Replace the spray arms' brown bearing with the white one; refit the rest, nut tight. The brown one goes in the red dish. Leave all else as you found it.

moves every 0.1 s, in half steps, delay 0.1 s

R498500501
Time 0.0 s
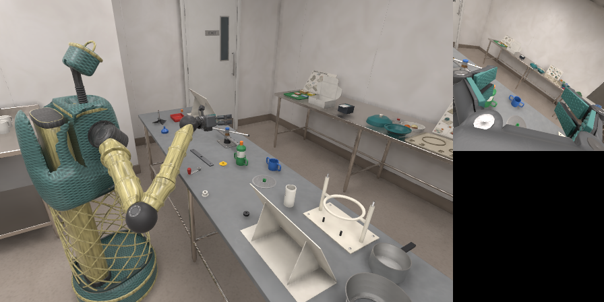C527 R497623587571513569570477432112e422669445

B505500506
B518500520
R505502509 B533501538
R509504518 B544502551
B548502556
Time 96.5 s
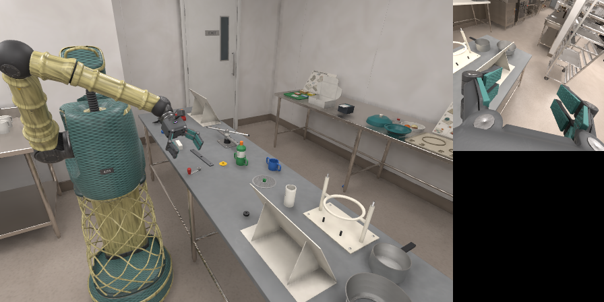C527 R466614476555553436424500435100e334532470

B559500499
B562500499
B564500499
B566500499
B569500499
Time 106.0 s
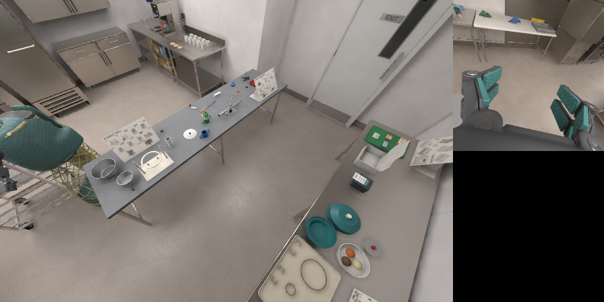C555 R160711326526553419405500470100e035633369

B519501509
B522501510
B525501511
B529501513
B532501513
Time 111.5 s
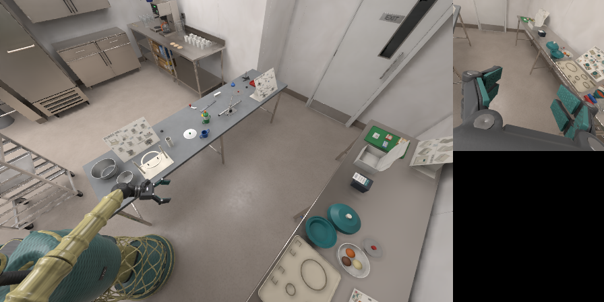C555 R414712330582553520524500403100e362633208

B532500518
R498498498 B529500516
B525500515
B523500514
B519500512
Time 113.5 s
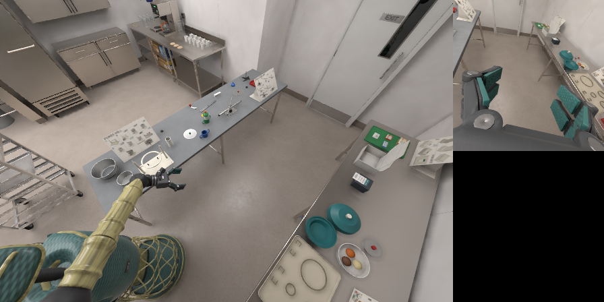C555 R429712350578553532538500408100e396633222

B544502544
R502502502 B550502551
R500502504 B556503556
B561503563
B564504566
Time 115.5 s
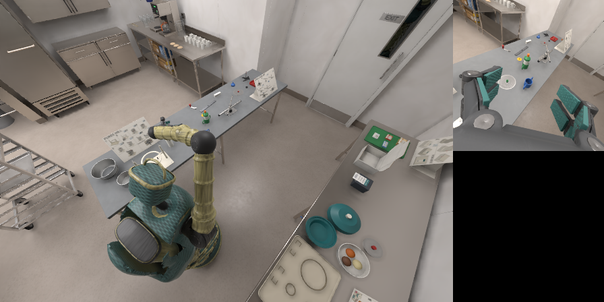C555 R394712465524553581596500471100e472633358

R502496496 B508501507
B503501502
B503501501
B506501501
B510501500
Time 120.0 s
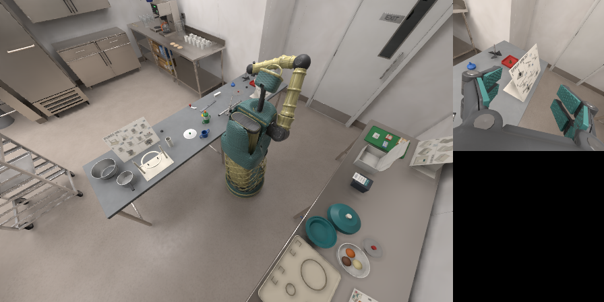C555 R581712659541553574588500452100e636633538

B570499491
B569499492
B567499492
B565499492
B563500492
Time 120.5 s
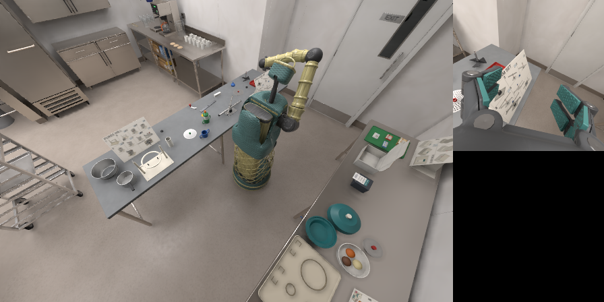C555 R615712685543553573586500449100e665633562

B561500493
B560499491
B558499491
B555500494
B552500495
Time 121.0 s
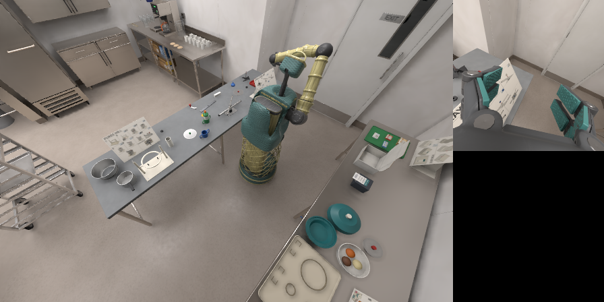C555 R645712706546553571584500446100e691633582

B549500493
B547500493
B545500494
B541500494
B538500494
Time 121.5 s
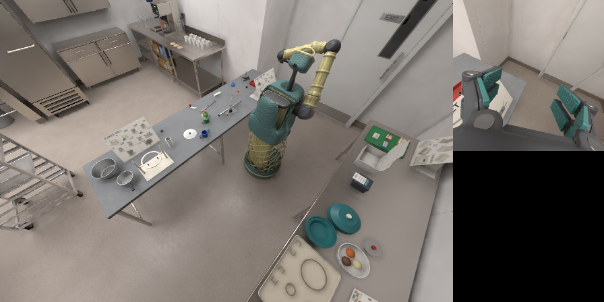C555 R669712723547553570583500444100e712633597

B536500495
B533500495
B529500495
B526500496
B523500497
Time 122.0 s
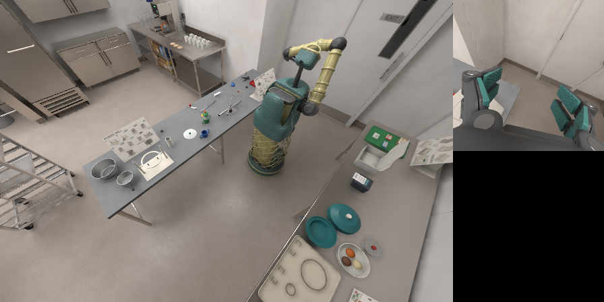C555 R687712734549553569582500442100e728633608

B519500497
B516500497
B513500498
B510500498
B506500498
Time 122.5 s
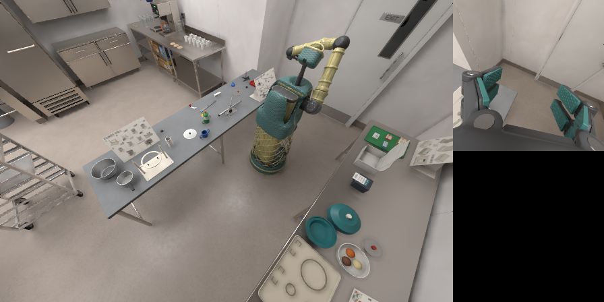C555 R696712740549553569581500442100e736633613

B503500499
B501500497
B501500490
B502500482
B503500475
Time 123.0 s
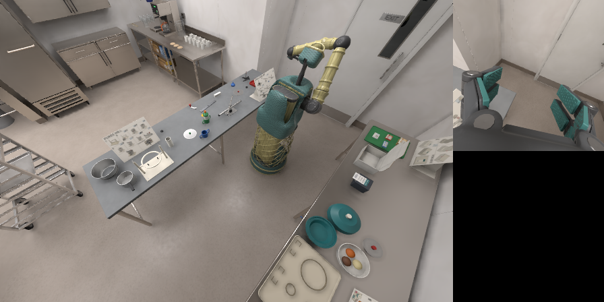C555 R700712740550553568580500440100e738633613

R504500498 B504500468
B504500461
B505500454
B506499448
R502500500 B507499442
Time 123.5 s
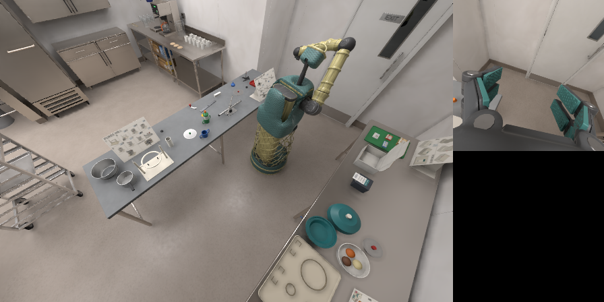C555 R723712734559553561572500430100e744633603

B508499437
B508499432
B509499428
B509499424
B509499422
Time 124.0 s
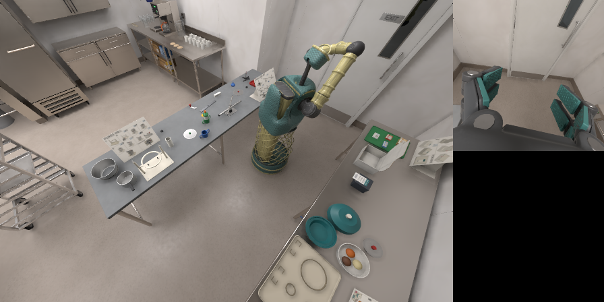C555 R763712715572553545553500415100e752633583

R500500498 B510499420
B510499418
B510499417
B510499417
B510499417
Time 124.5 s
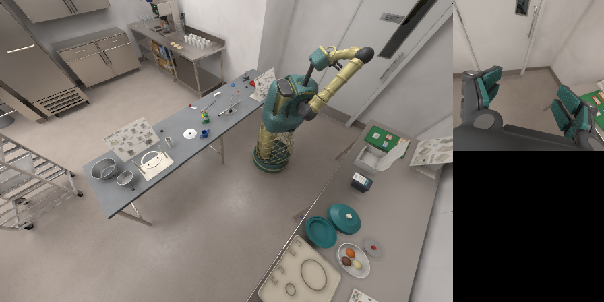C555 R805712678582553521524500403100e754633556

B510499420
B509499421
B509499424
B509499428
B508499432
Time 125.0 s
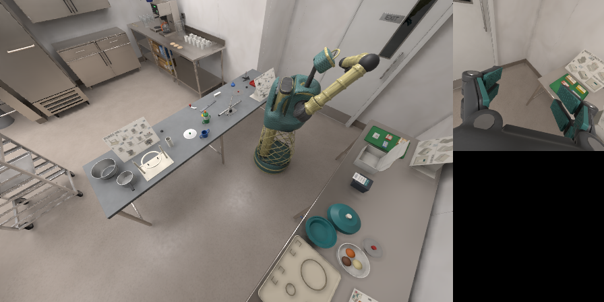C555 R833712631585553495494500400100e748633530

B507499437
B507499442
R498498502 B506499449
R500500502 B505499455
R500500504 B504499461
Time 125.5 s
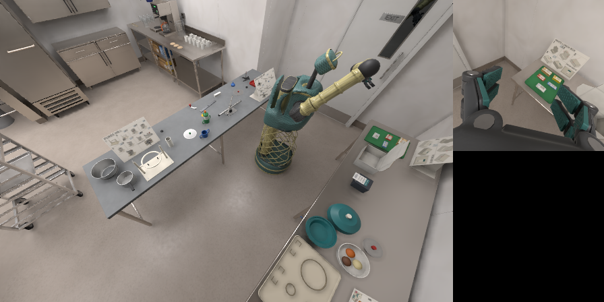C555 R844712591581553476471500404100e738633512

B504499469
B503499476
B502499483
R500500504 B501499491
hold
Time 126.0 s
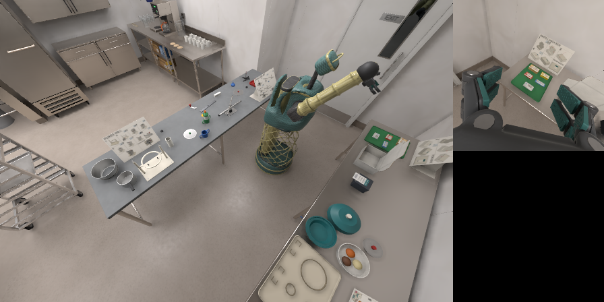C555 R846712571578553467461500408100e732633505

hold
hold
hold
B500500500
R500504500
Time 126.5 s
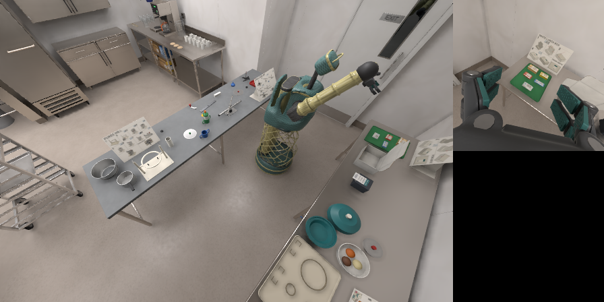C555 R846712571578553467461500408100e732633505

R500510500e500510500
R500518500e500520500
R500524500e498528500
R500530500e500534500
R500540500e500540500
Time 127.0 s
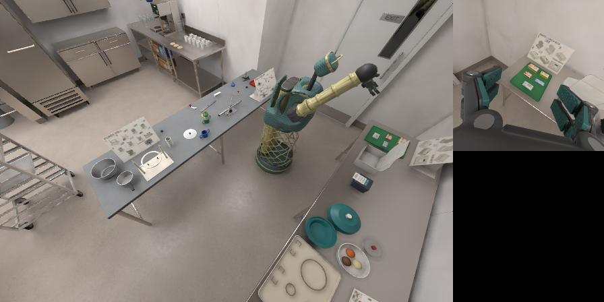C555 R846715571578553467461500408100e732637505

R500546500e502542500
R500552500e504544502
R500546500e502542502
R500544502e500542500
R500542500e500542500
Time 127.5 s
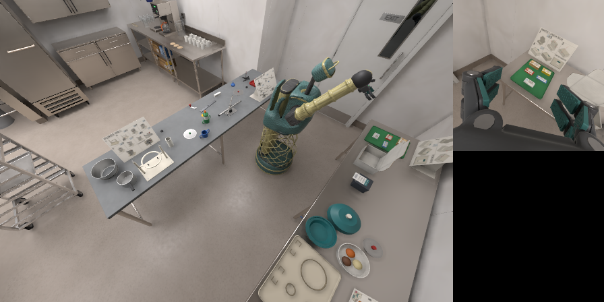C555 R846728571578553467461500408100e732649505

R500542500e500542500
R500542500e500542500
R498538500e500542498
R498540500e500542498
R500538500e498540500
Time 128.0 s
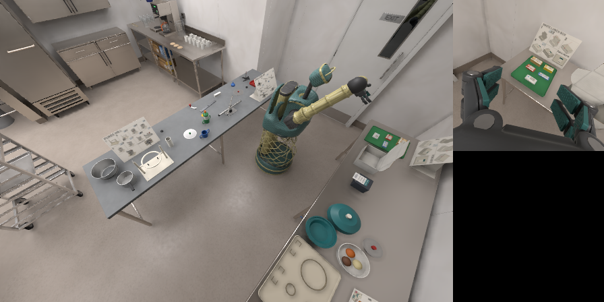C555 R846740571578553467461500408100e732660505

R500542500e500542502
R500542500e500542500
R500544500e502542500
R500540500e500540500
R500538500e500540500
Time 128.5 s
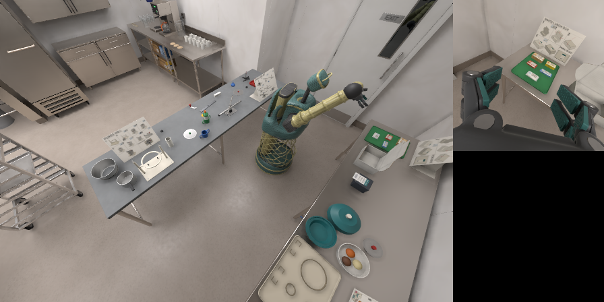C555 R846751571578553467461500408100e732672505

R500538500e500540500
R500538500e500540500
R500542500e500540500
R500540500e500540500
R500538500e500540500
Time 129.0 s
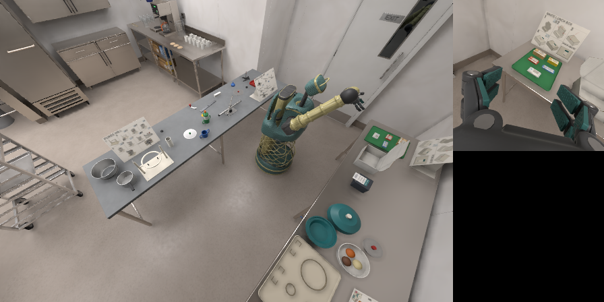C555 R846762571578553467461500408100e732682505

R500540500e500540500
R500540500e500540500
R500540502e500540500
R500540500e500540500
R498540500e500540500
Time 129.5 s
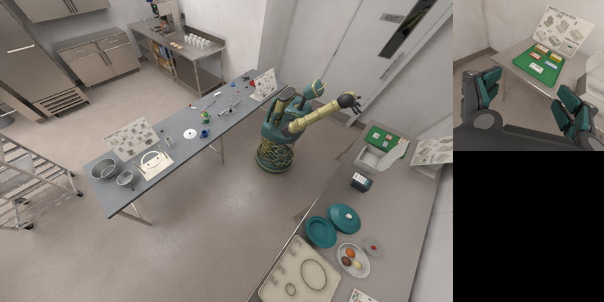C555 R846773571578553467461500408100e732693505

R500538500e498540500
R500538500e498542500
R500542500e500542500
R500544500e502542500
R500540500e500540500
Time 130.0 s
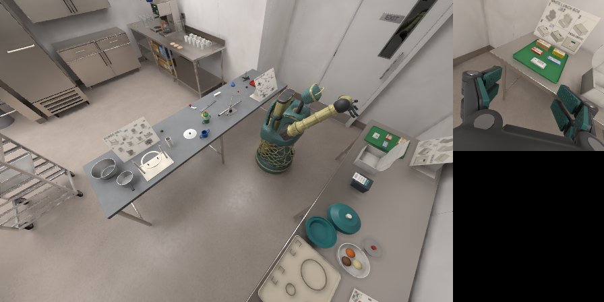C555 R846784571578553467461500408100e732705505

R500538500e500540500
R500536500e498540500
R500532500e496540498
R498524500e496532498
R498516500e498520500
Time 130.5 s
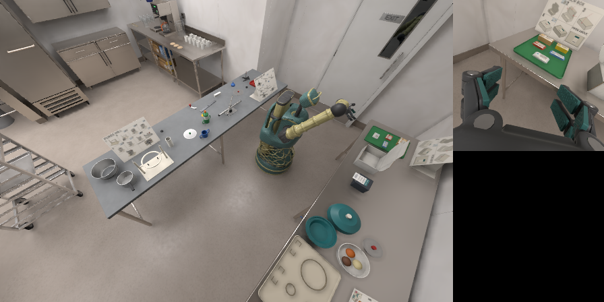C555 R846795571578553467461500408100e732716505

R500508502
hold
hold
hold
R482518480496496510500
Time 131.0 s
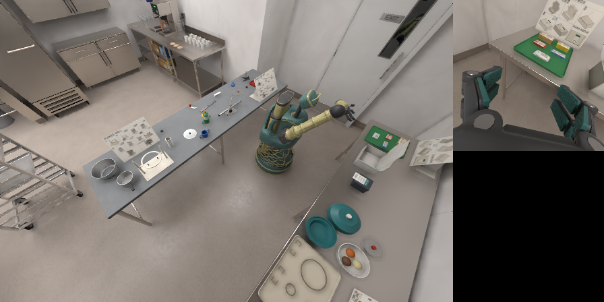C555 R846796571578553467461500408100e732718505

R464532458492492520497
R458536448492490524500
R458538448492488526500
R454544444490484532500
R446548436488480540500
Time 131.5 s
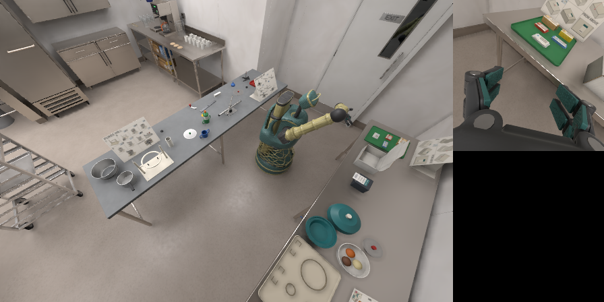C555 R837805560570565469471486405097e729719493

R444550434488478544500
R444550436488476546497
R446548438490474546500
R446548440492472546495
R448548440494472544500
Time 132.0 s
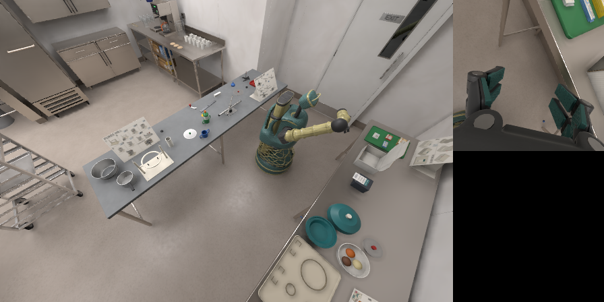C555 R822819542546585474502470405092e726726471

R448548440498470544500
R446548440500468544500
R446550438500468544500
R444552436502468542500
R442552434504468540496
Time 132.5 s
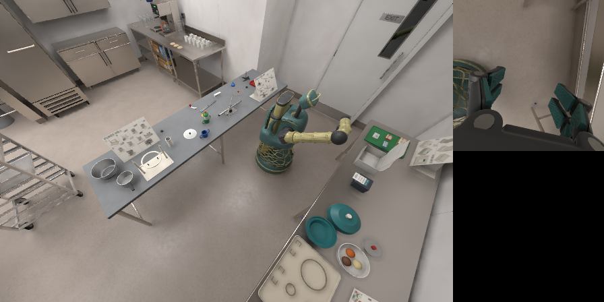C555 R807832525516597482541477412092e725739450

R438556430506470538500e486570426
R438560428508474536494
R438562426506478528500
R438560428504486518500
R436560430502492510500
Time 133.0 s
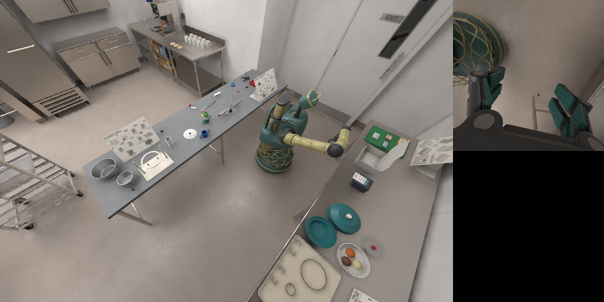C555 R791848506490599488566498425091e719757430

R438562428500498504495
R440562428
R440562430e434540448
R440564430
R440564430500500500497
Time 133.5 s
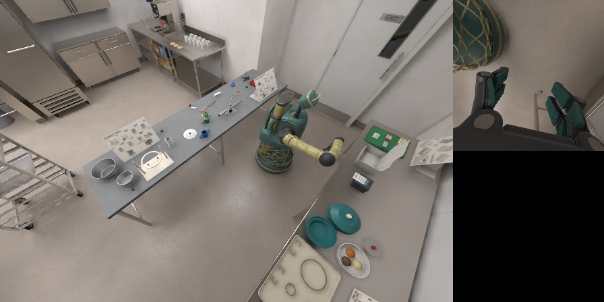C555 R774865486487599488567500426082e702767415

R440564432
R440566432
R440568434e428548464
R440568434498500500496e424550466
R442570434e426548472
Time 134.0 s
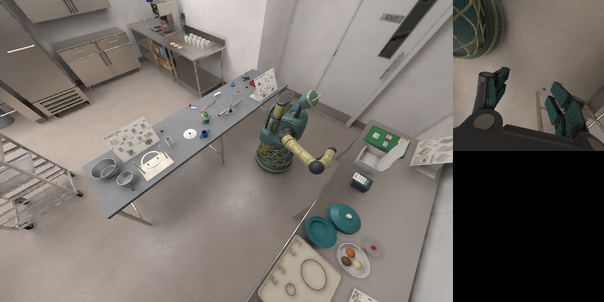C555 R758884467488599489567500426076e682779403

R444570436e428546476
R446570438e430546480
R446574438500500500497e430548484
R446576440e434548488
R446576442e434546490
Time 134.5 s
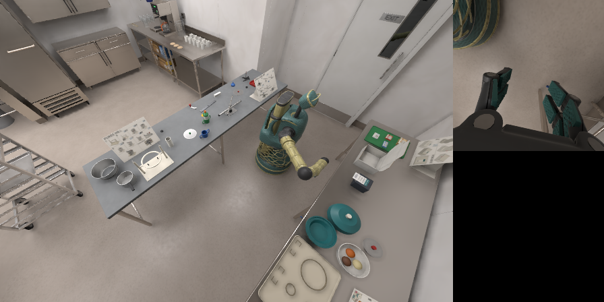C555 R743904449488599489567500426072e662792396

R450580442e440544492
R452584444498500500496e448548494
R454586448
R458588452
R464592454
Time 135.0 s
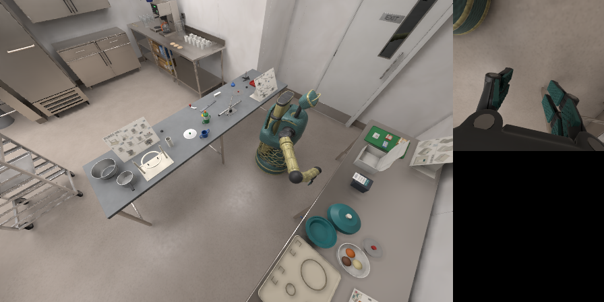C555 R729927434487599488567500426068e647805394

R472596456500500500497
R480600460e506550496
R490604462
R502604460
R516598456498500498496
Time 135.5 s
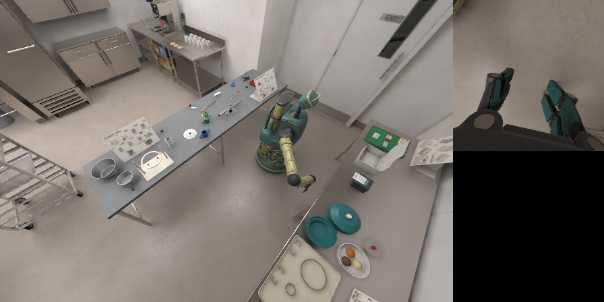C555 R723955422487598489567501426065e647818393

R524592446
R528584436e546544500
R532576426e542546502
R534568418500500498497
R536560412
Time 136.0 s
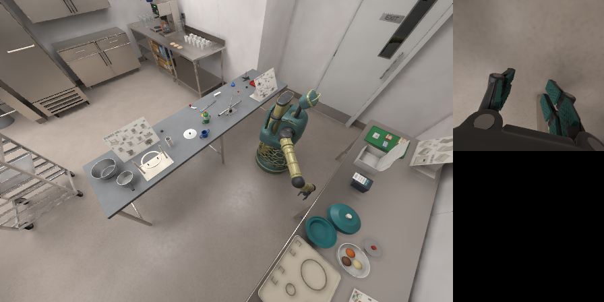C555 R730979405487598489567501426059e661830393

R538556410
R538554408
R536554408498500500496
R536552406e542556514
R538552408498500498500
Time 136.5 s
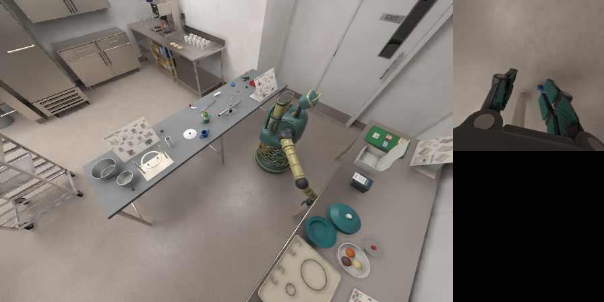C555 R739995380486598489567501426054e674841395

R534556414
R530558426
R520552448
R512540474498500498497
R508522490
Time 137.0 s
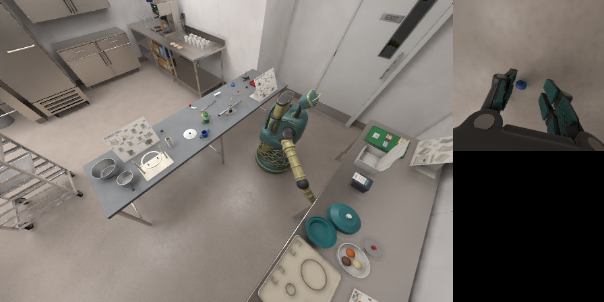C555 R746999361486598489567501426054e685859401

hold
hold
hold
hold
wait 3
R502498500
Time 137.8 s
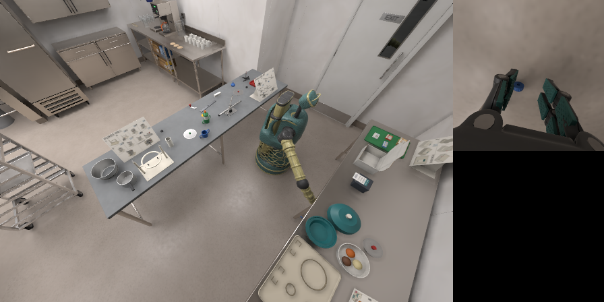C555 R747999361487598488567500426051e686862402

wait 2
R500498500
hold
R496500500
R480504496
R462510492500500498500
R458522490502500498500
R462534492
